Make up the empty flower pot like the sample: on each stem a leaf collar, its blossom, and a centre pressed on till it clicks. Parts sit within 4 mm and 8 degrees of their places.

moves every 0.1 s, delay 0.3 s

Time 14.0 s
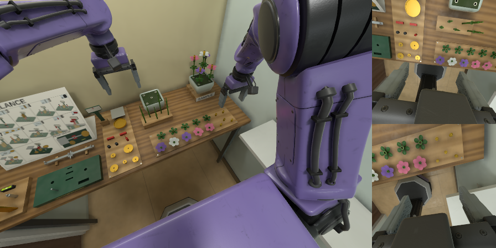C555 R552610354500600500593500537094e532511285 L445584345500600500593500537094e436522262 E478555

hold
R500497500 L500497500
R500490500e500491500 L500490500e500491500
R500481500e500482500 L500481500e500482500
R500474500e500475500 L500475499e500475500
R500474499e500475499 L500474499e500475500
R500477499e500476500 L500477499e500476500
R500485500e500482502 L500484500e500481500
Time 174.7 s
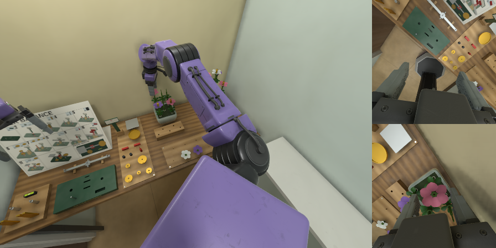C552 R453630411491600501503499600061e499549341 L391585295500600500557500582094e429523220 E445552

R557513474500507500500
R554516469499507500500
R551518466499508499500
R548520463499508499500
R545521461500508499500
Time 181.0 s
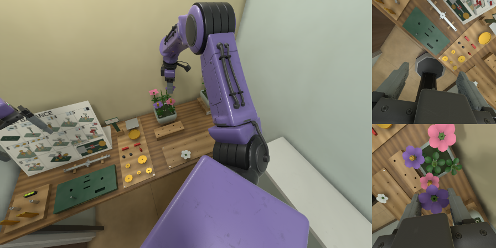C552 R479621403492600499497501600053e515528335 L391585295500600500557500582094e429523220 E445552

R492501513
hold
R499499501500500501500
hold
hold
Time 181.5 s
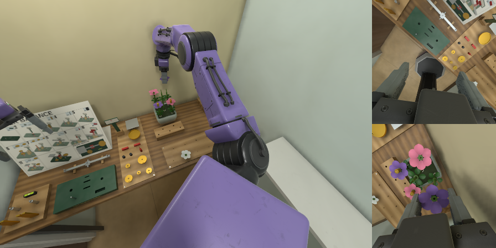C552 R470616418492600499490500599053e509544343 L391585295500600500557500582094e429523220 E445552

hold
R500511500
R500521500
R500528500
R500526500
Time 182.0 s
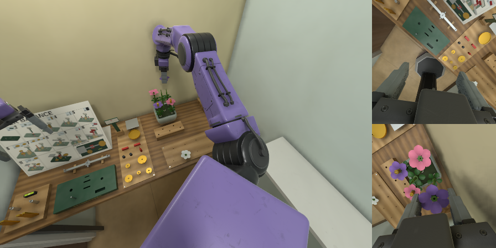C552 R470616418491600499490500599053e509544344 L391585295500600500557500582094e429523220 E445552

R500522500
R500516500
R500511500
R500508500
hold
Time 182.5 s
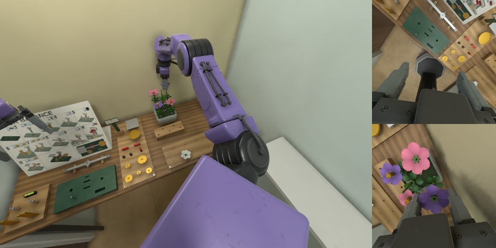C552 R470627418491600498490501599053e508549345 L391585295500600500557500582094e429523220 E445552

hold
hold
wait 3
R501506499
R501512499
R501514499
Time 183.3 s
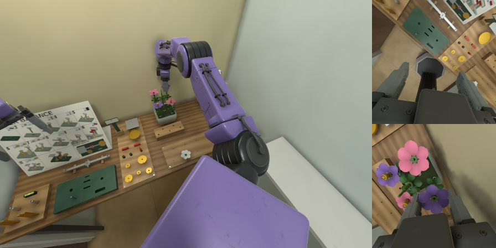C552 R470630419491600499490501599053e507550346 L391585295500600500557500582094e429523220 E445552

R500510500
R500505500
hold
hold
R500501500500500500510
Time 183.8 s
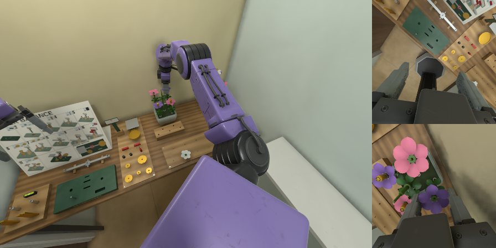C552 R470635418491600498490501599053e507552346 L391585295500600500557500582094e429523220 E445552

R500501500500500500509
hold
hold
R500494500
R500486499
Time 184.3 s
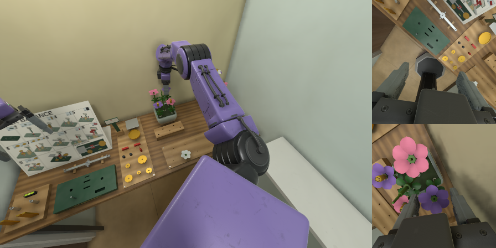C552 R470635418491600499490501599062e507552347 L391585295500600500557500582094e429523220 E445552

R505480498
R512480495
R526486491500501500461e513471492
R542495487500502500500
R554503483500502499500
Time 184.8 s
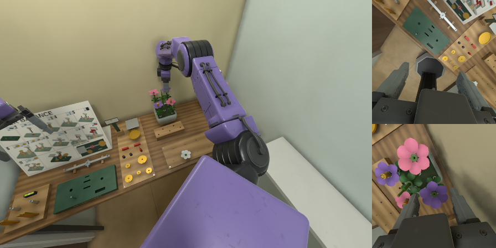C552 R471630418491600499490500599062e508550346 L391585295500600500557500582094e429523220 E445552

R558510481500503499500
R558513481500503500500
R558515481499504500500
R558515481499504500500
R557516481499504499500
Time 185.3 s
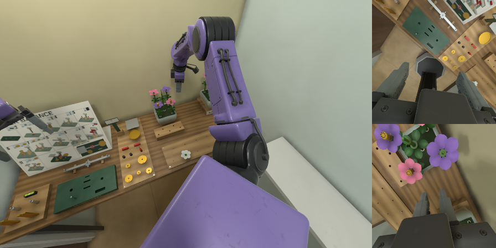C552 R493630411491600500493500600023e518535342 L391585295500600500557500582094e429523220 E445552

R557518481500504499500
R556519482500504499500
R556519482500504500500e525498497
R556520482500504500500
R556521482500504499500e520503499
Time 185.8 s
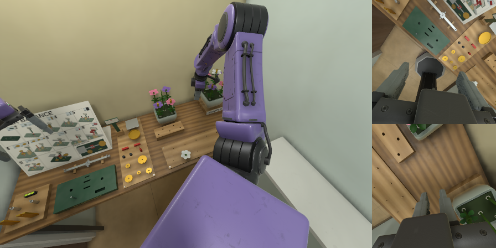C552 R520638403491600500500500600023e533529339 L391585295500600500557500582094e429523220 E445552

R555523482499504499500e513506502
R554523482499504499500e511508504
R554524482500504500500e511511506
R553526482500504500500e512515508
R553528483500504499500e513518509
